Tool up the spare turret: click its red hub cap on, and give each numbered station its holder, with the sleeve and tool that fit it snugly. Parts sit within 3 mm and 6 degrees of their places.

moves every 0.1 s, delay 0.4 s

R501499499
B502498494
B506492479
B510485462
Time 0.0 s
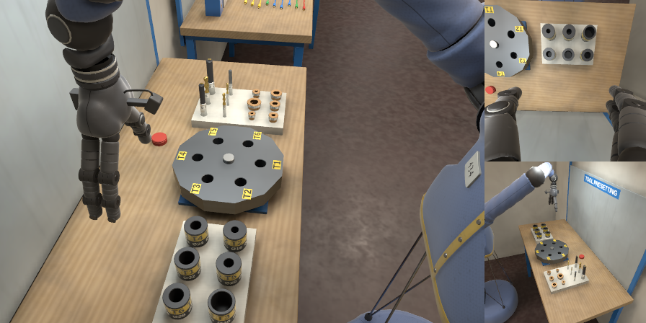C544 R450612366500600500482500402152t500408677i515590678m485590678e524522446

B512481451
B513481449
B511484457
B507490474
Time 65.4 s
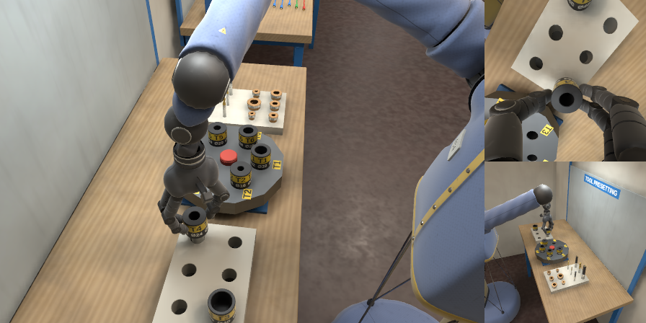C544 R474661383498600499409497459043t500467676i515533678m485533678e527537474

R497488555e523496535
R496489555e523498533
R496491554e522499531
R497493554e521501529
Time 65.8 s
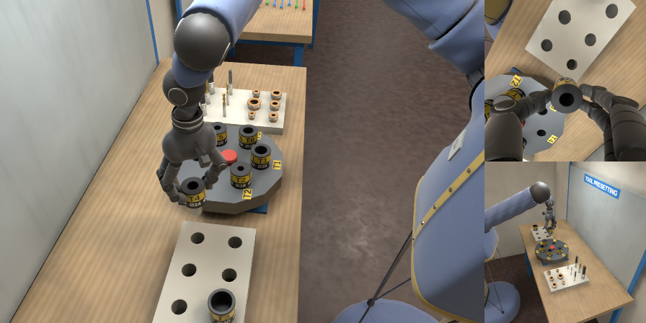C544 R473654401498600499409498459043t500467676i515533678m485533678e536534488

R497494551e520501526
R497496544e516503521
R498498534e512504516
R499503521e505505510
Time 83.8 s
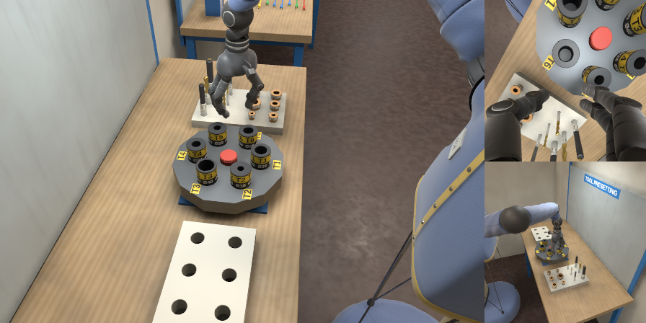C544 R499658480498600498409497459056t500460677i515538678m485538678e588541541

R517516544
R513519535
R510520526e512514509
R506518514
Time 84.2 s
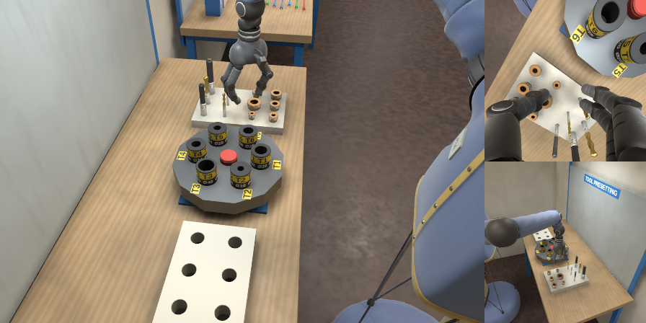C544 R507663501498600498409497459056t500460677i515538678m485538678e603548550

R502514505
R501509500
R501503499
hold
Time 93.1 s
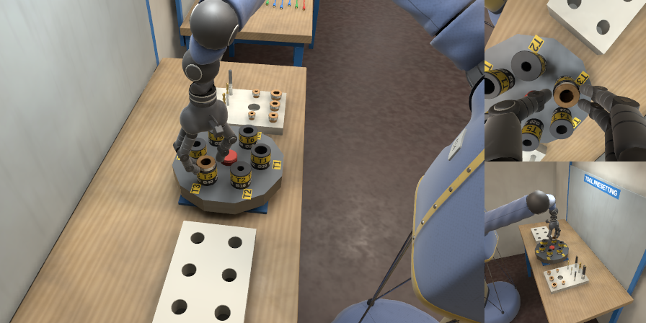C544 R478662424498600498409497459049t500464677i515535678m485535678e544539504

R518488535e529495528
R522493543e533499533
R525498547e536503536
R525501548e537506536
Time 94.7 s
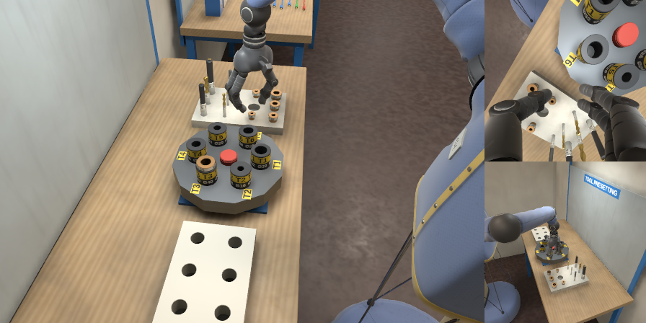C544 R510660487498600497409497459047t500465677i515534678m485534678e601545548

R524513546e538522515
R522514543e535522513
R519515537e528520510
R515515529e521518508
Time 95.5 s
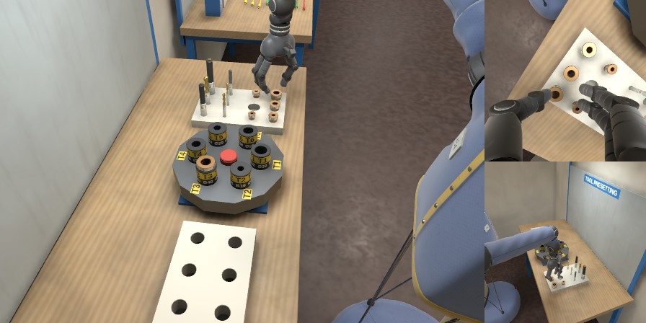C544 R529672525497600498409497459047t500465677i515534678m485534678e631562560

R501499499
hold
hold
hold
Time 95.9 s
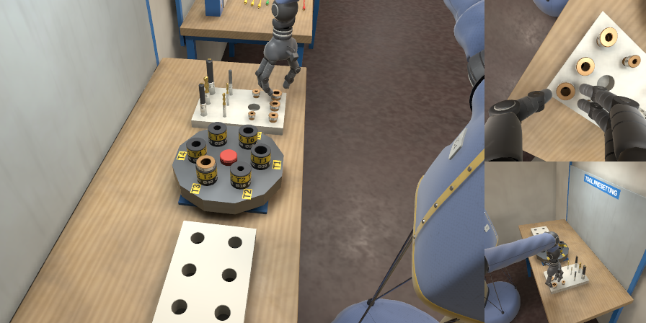C544 R531677529498600499409497459047t500465677i515534678m485534678e632564561

R501500498
R501503498
R501505499
R500506499
R500507499
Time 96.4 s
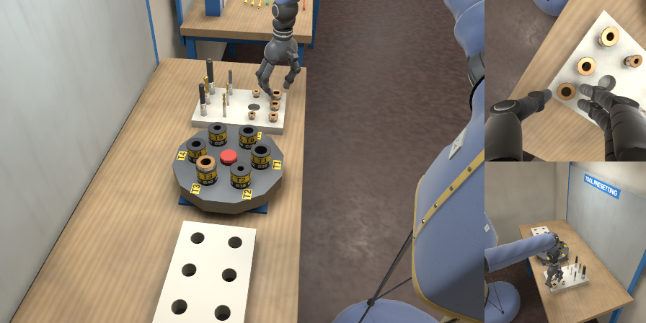C544 R531677529498600499409497459047t500465677i515534678m485534678e632564561

R500507499t500504500i500496500m500496500
R501505499t500505500i500495500m500495500
R501502498t500505500i500495500
Rt500505500i500495500m500495500
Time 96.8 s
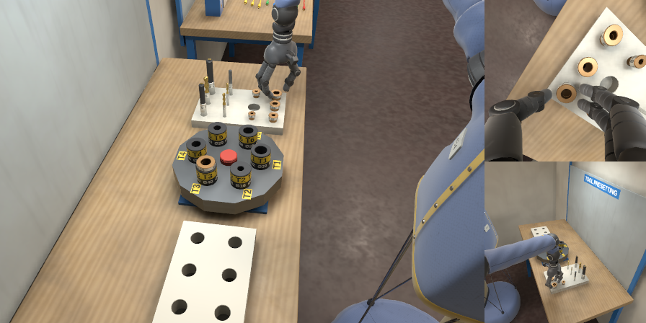C544 R531680529498600499409497459047t500465677i515534678m485534678e631565561

Rt500505500i500495500m500495500
Rt500505500i500495500
Rt500501500i500499500m500499500
Rt500505498i500497499m500497499
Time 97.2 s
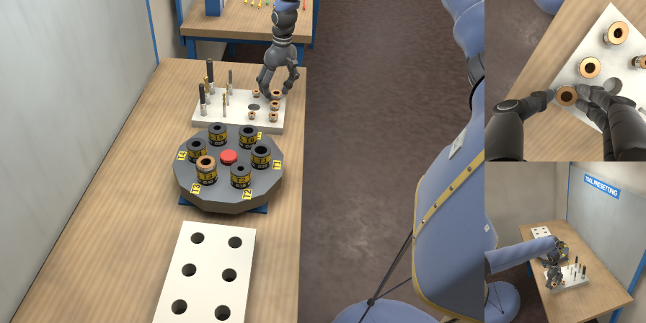C544 R531682529498600499409497459036t500470677i515529678m485529678e631566561

Rt500509497i500494498m500493498
R500499499t500513496i500491497m500491497
Rt500512496m500491497
Ri500491497m500490497
hold
R501497499i500491498
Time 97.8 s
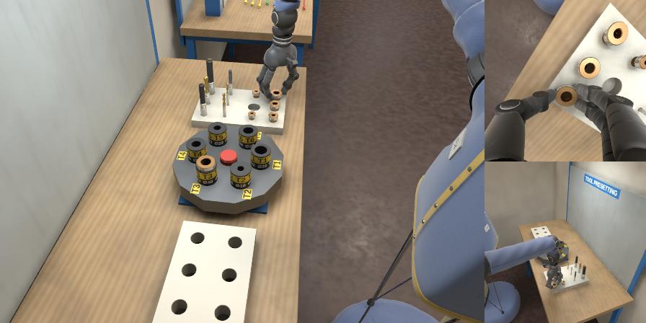C544 R531682529498600499409497459031t500473677i515526678m485527678e631566561

R501488499
R501478498e505493499
R500470495e503489497
R499466489e500487496
R496467478e494486495
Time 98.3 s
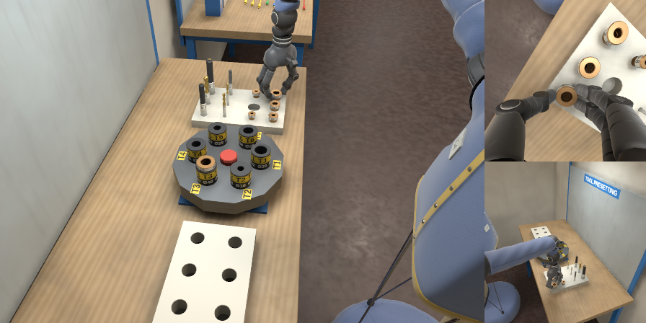C544 R531682529498600499409497459030t500474676i515526678m485527678e632566561

R493469467e488482494
R492473456e480480492
R491476451e476480490
R491479449e474481489
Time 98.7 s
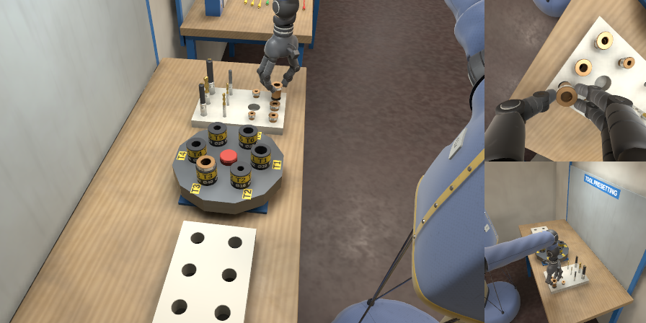C544 R531670526497600499409497459030t500474676i515525678m485527678e632560560

R491481448e473481488
R491482448e472481487
R491484447e470482485
R491485447e469483484
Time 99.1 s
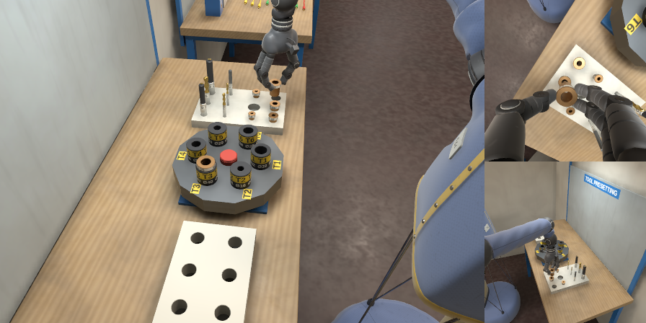C544 R527660508498600499409498459030t500474676i515525678m485527678e621550555

R491486447e469483483
R491487446e468484482
R491488446e467485480
R490488446e466485478
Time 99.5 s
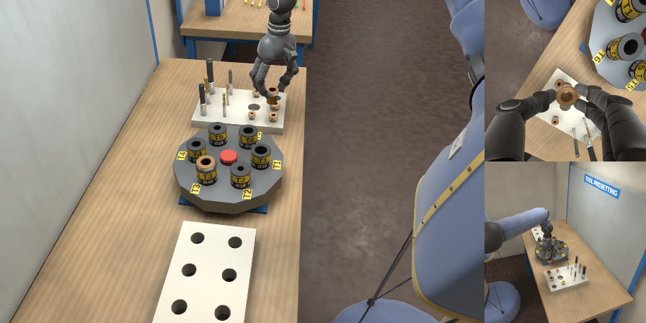C544 R523653487498600500409498459030t500474676i515525678m485527678e607541548

R490489446e466487476
R491492448e467489476
R492495452e469492477
R493498459499500501500e473496481
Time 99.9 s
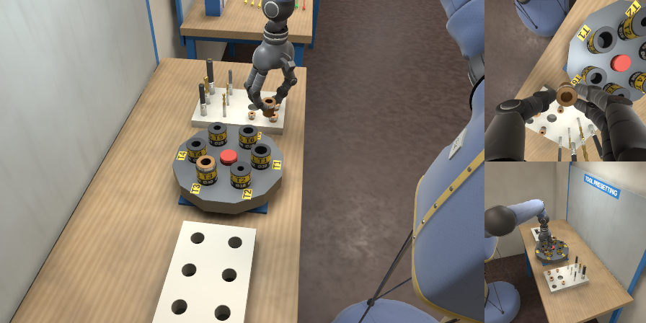C544 R519649465498600500409498459030t500474676i515525678m485527678e592532537

R495503467e477500486
R497508479e484505493
R499510490e491508499
R500507497e497507503
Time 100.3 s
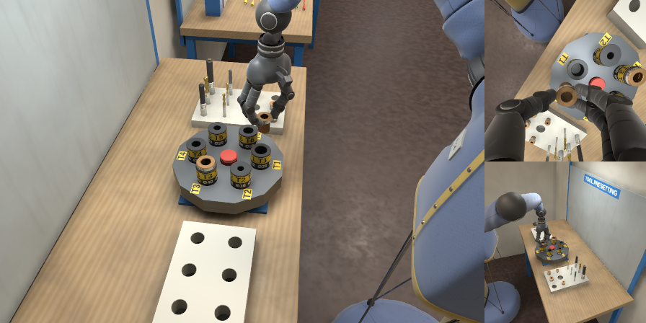C544 R515646445498600500409498459030t500474676i515525678m485527678e578527526

R501502498
hold
hold
R500498499
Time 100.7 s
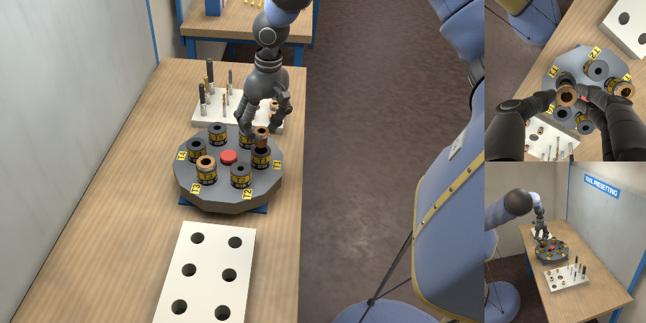C544 R514650438498600499409497459030t500474676i515525678m485527678e572529523

hold
hold
hold
R501503498499500500500
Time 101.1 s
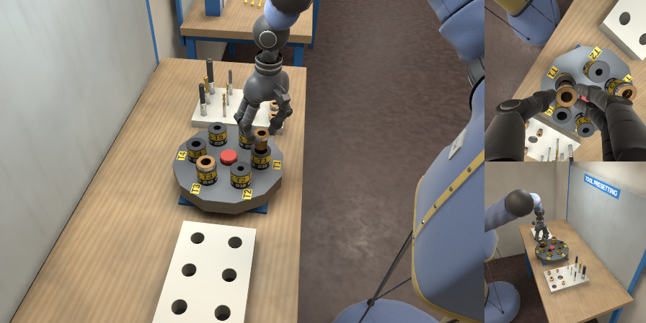C544 R514650437497600499409497459030t500474676i515525678m485527678e572529523

R501507498
R501508499499500499500
R500506499
R500507499
R501508498
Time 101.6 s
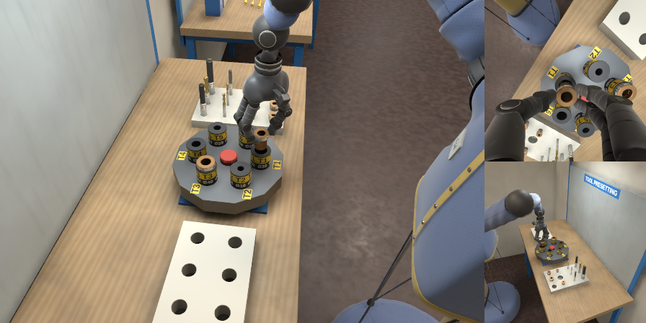C544 R514652437498600498409497459030t500474676i515525678m485527678e572530524

R501508498
R501508499
R501508499500500501500
R501508499e499505502
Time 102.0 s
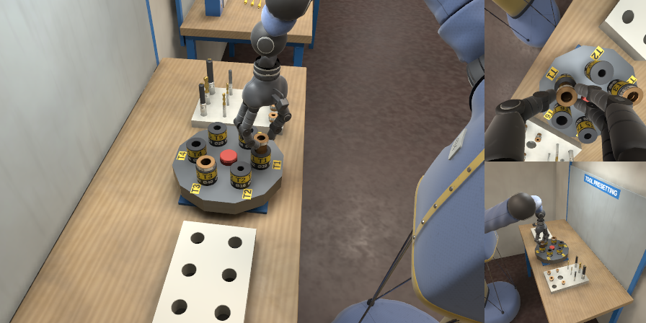C544 R514656438498600497409498459030t500474676i515525678m485527678e570533525

R501506499
R500503499
hold
R501501499
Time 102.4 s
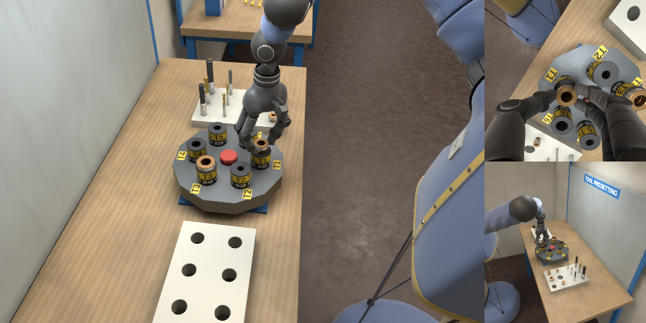C544 R514660438498600497409497459030t500474676i515526678m485527678e568535525

hold
hold
R501502499t500506498i500496499m500496499
Rt500501500i500499500m500499500
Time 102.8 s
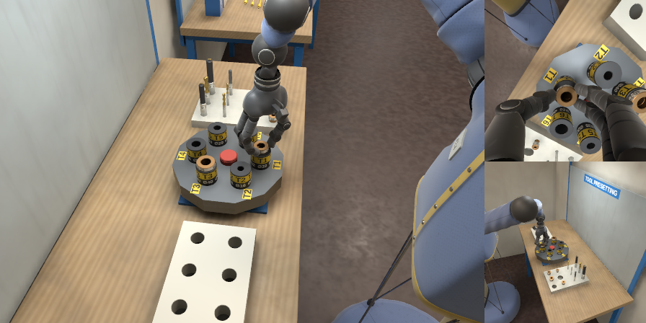C544 R514661438497600497409496459030t500473676i515525678m485527678e568536525

Rt500499500i500502500m500502500
Rt500498500i500503500m500503500
Rt500497499i500505500m500505500
Rt500497500
Rt500498500
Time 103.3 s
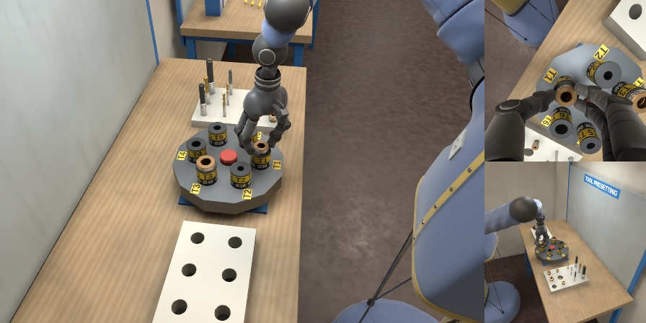C544 R514661438497600497409496459031t500472677i515525678m485527677e568536526

Ri500504502m500501501
Ri500505502m500499500
Ri500506502
Ri500506502m500499500
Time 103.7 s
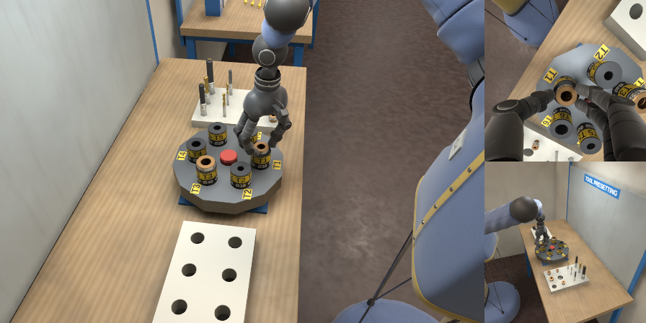C544 R514662438497600497409496459038t500469676i515527676m485531677e568536525

Ri500507502
Ri500507503
R500496499t500499500i500509503m500501500
R500487500
R502482506t500498500i500503500
R505481516i500498499
R507488528i500497499m500501500e528499518
R508496539e533505524
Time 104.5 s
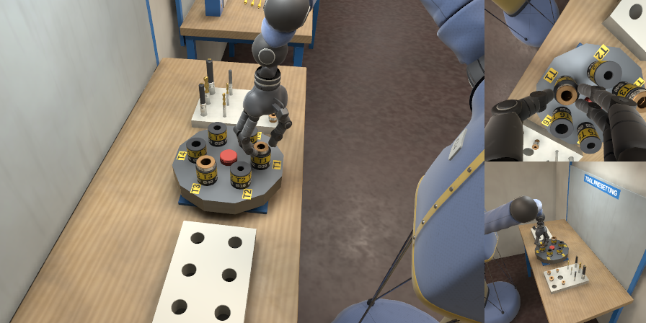C544 R514660438498600497409497459043t500468676i515535679m485531678e569535526

R510502546e536512528
R510506550501500500500e538517529
R510509551e537518527
R510510550e536519525
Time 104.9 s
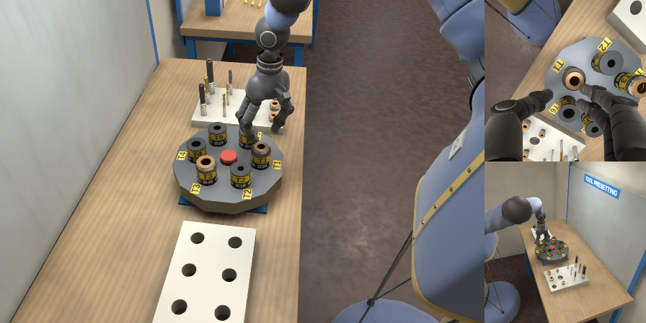C544 R516655449498600497409497459044t500467676i515533678m485532678e580534533

R511510550e536519523
R512511550
R511511550502500500500
R510512550e533521518
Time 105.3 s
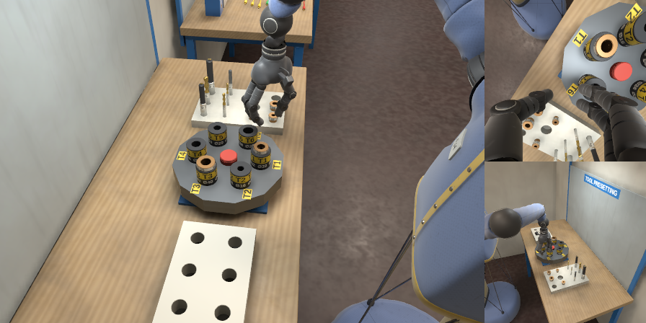C544 R521659473498600497409496459044t500467676i515533678m485532678e597541544

R510513548e533519516
R510514547e531520514
R509516541e525520512
R507518533e518519510
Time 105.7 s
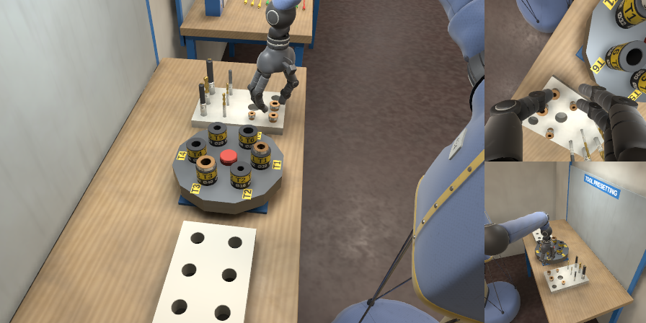C544 R525664492498600497409497458044t500467676i515533678m485532678e612550553

R504518521e510515507
R502515510
R501511503
R501505500
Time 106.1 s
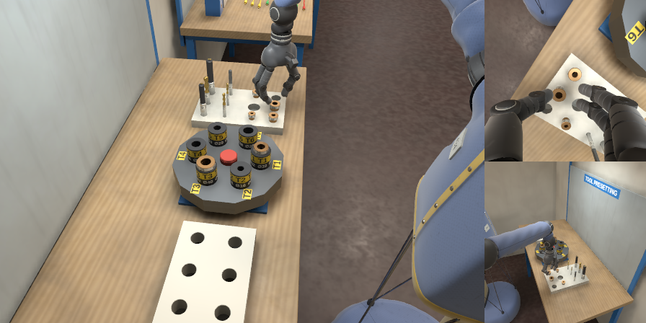C544 R528672510498600497409497458044t500467676i515533678m485532678e623557558

hold
hold
hold
R501500498
